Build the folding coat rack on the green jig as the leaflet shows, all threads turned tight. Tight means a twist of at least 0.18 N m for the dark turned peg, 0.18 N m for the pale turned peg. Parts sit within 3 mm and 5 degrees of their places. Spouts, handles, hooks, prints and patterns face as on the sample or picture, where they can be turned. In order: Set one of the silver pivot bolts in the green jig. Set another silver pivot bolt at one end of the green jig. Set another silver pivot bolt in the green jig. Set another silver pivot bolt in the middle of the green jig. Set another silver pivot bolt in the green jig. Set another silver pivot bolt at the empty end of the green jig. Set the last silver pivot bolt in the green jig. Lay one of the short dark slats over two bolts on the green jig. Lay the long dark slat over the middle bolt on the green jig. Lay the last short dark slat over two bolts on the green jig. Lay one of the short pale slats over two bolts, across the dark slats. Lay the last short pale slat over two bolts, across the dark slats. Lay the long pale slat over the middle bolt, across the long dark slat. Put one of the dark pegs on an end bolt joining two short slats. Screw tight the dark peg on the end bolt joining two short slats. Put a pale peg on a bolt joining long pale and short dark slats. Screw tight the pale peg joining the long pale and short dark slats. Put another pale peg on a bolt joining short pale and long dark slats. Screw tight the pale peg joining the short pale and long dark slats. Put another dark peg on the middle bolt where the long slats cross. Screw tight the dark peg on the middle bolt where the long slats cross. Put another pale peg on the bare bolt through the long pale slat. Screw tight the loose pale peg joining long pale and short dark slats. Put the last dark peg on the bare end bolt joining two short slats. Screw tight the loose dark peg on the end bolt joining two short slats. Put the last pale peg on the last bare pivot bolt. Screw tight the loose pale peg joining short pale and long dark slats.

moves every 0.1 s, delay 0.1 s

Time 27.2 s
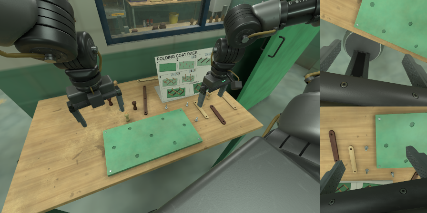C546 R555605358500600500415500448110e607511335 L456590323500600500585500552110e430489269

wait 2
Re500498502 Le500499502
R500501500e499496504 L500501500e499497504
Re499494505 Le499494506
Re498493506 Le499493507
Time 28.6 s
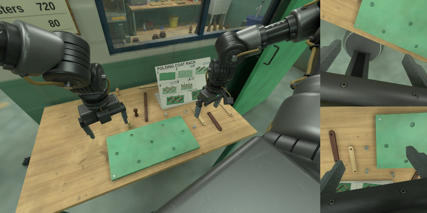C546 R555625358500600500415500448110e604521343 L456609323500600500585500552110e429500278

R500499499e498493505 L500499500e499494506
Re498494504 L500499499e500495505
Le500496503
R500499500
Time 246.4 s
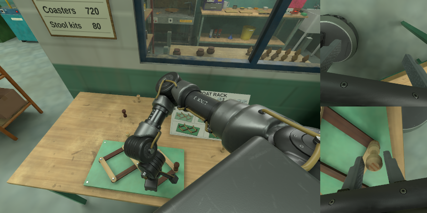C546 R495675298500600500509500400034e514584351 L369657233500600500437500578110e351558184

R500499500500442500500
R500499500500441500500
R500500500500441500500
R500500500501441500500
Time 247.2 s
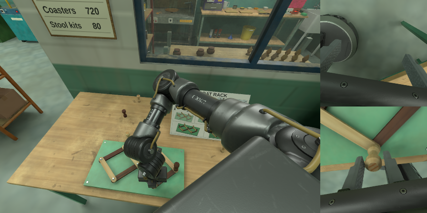C546 R495675298500600500600500508034e511581351 L369657233500600500437500578110e350558184

R501500500500441500500
R500500500500441500500
R500500500500441500500
R500500500500441500500
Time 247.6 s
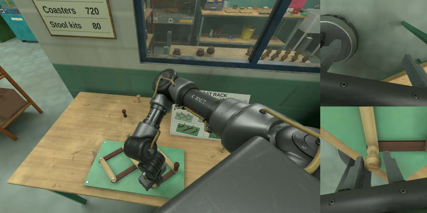C546 R495675298500600500553500585034e510580351 L369657233500600500437500578110e350558184

R500500500500441500500
R500500500500442500500
R500500500500441500500
R501500500500442500500
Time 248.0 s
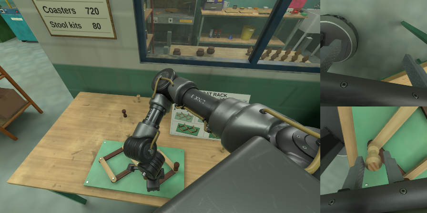C546 R495675298500600500473500596034e510580350 L369657233500600500437500578110e350558184

R501500500500442500500e497496500
R500500500500442500500
R500500500500441500500
R500500500500441500500e497495500
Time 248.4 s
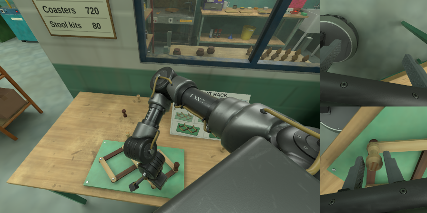C546 R495674298500600501410500545034e509578350 L369657233500600500437500578110e350558184

R500500500500441500500
R500500500500441500500
R500500500500442500500
R500500500500450500466
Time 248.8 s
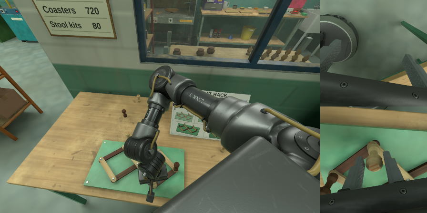C546 R495675298500600500407500464034e508577350 L369657233500600500437500578110e350558184

R500500500500487500500e498497500
R501500500500530500500
R500500500499554500500
R500500500499559500500
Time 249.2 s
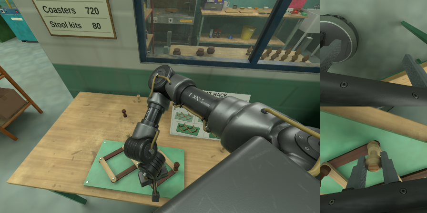C546 R495675298500600500404500473025e507576350 L369657233500600500437500578110e350558184

R500500500500558500500
R501500500500559500500e501502500
R501500500500559500500
R500500500500559500500
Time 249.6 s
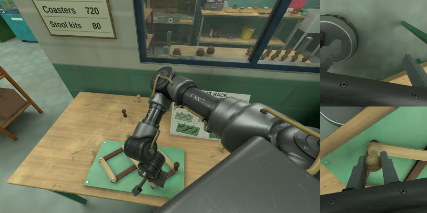C546 R495675298500600500421500562025e510578351 L369657233500600500437500578110e350558184

R500500500500558500500
R501500501500558500500
R501500501500559500500e501501500
R501500501500559499500
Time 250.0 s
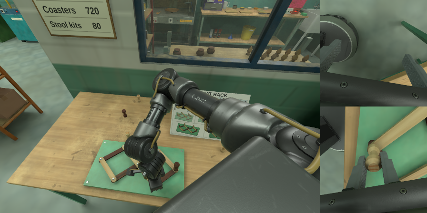C546 R495675297499600499492501600025e511580351 L369657233500600500437500578110e350558184

R501500500500559499500
R501500500501559499500
R501500500501559499500
R501500501500559499500
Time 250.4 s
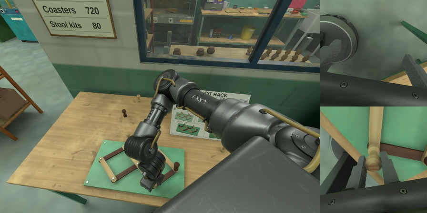C546 R495675297500600500561500579025e512581351 L369657233500600500437500578110e350558184

R501500501500559500500e501501500
R501500501500559499500
R501500501500559499500
R501500500500559499500
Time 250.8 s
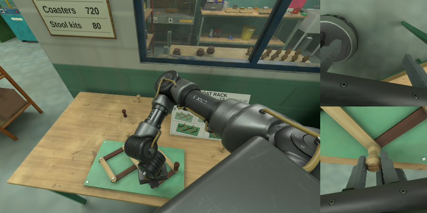C546 R495675298499600499600501508025e513582351 L369657233500600500437500578110e350558184

R501500500500558499500
R501500500500559499500e499501499
R501500500500559499500
R501500500500559499500e493492499
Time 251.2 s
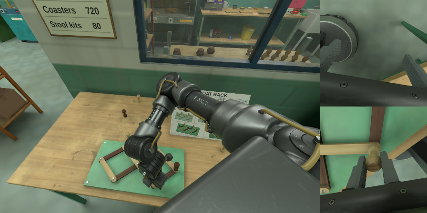C546 R495675298499600500565500424025e514584351 L369657233500600500437500578110e350558184

R501500500500559499500e491490499
R501500500500555499500
R501500500500535500500
R501500500500514500500
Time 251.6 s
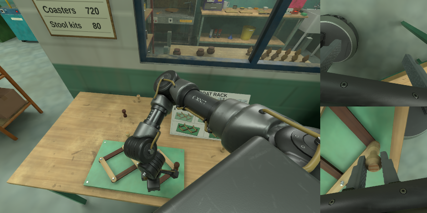C546 R495675298500600500500500400025e512582351 L369657233500600500437500578110e351558184

hold
hold
hold
R501500500500477499510
R501500500500454500509e497495500
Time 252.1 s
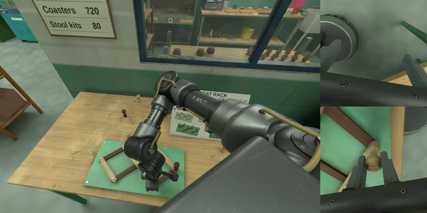C546 R495675298500600500498500400025e512582351 L369657233500600500437500578110e350558184

R501500500500442500500
R500499500500442500500
R500499500500441500500
R500500500500441500500
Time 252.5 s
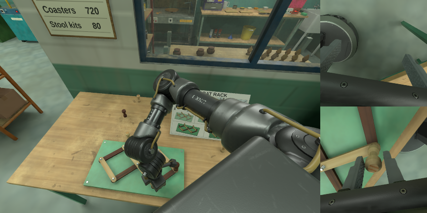C546 R495675298500600500572500431034e511580351 L369657233500600500437500578110e350558184

R500500500501441500500e495495499
R500500500501441500500
R500500500500441500500
R500500500500442500500e497496500
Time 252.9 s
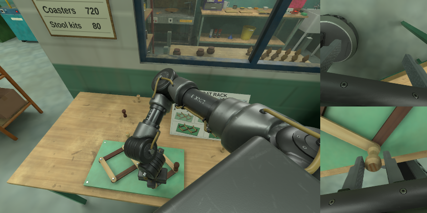C546 R495675298500600500600500497034e510580350 L369657233500600500437500578110e350558184

R500500500500441500500
R500500500500441500500
R500500500500441500500
R500500500500442500500e497496499
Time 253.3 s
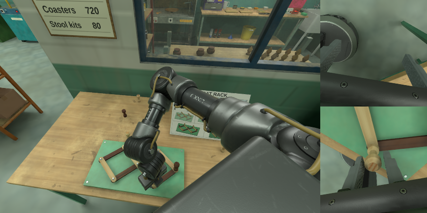C546 R495675297500600500562500579034e509578350 L369657233500600500438500578110e350558184

R500500500500441500500
R500500500500442500500
R501500500500441500500e497495500
R501500500500441500500
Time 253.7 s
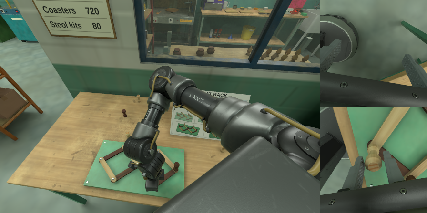C546 R495675297500600500483500599034e507576350 L369657233500600500437500578110e350558184

R500499500500442500500
R500500500500441500500e505506502
R500500500500441500500
R501500501500441500500
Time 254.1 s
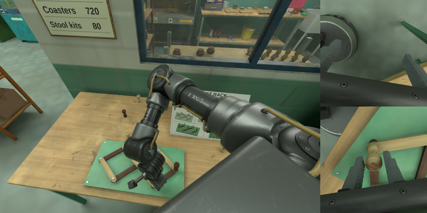C546 R495675298500600500422500562034e507576350 L369657233500600500437500578110e350558184

R500499501500441500500
R500500500500441500500
R500500499500442500500
R500500500500449500466
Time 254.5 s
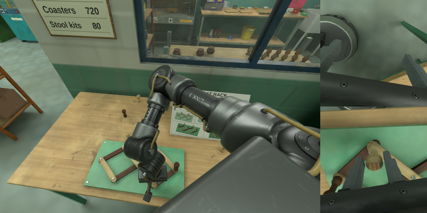C546 R495675298500600500404500473034e507576350 L369657233500600500437500578110e350558184

R500500500500487500500
R500500500500530500500e500500501
R501500500499554500500
R501500500499559500500
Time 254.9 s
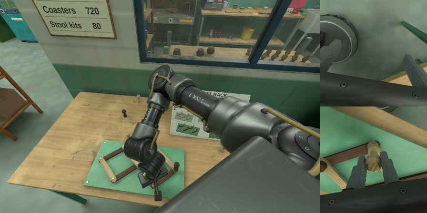C546 R495675298500600500407500462025e507576350 L369657233500600500437500578110e350558184

R500500500500559500500
R500500500500560500500e500502499
R500500500500559500500
R500500500500559500500
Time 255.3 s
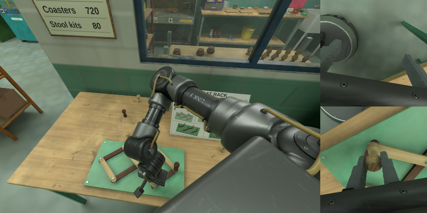C546 R495675298500600500415500553025e509578350 L369657233500600500437500578110e350558184

R500500500500559500500
R501500500500559500500
R501500501500559500500e501501499
R501500501500559500500
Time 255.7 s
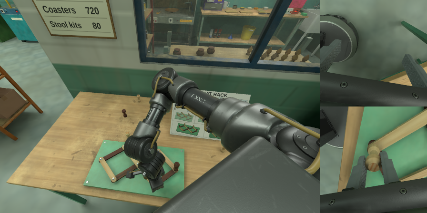C546 R495675297500600499482500598025e511579351 L369657233500600500437500578110e350558184

R501500501500559499500
R501500500501558499500
R501501500501559499500
R501501501500559499500
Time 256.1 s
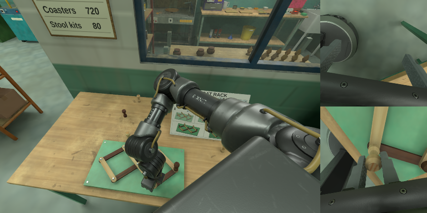C546 R495675297499600499552501585025e512581351 L369657233500600500437500578110e350558184

R501500501500559499500e501502500
R501500501500558499500
R501500500500559499500
R501500500500559499500e500502500
